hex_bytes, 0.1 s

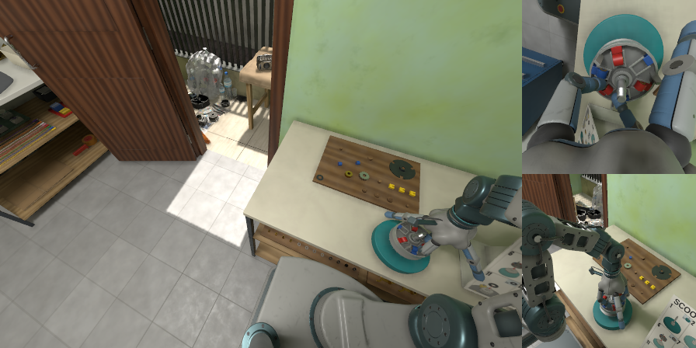R 506 628 166, 9 99 -12, 78 0 63, 21, tips 0 -20 157, 124 0 138, 0 19 157, -124 0 138. Base. Camera 1542, 0 83 56, 100 0 0

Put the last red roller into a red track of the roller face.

7FA8047CF800800800DBB80080D806800800800800800800800800800800800800
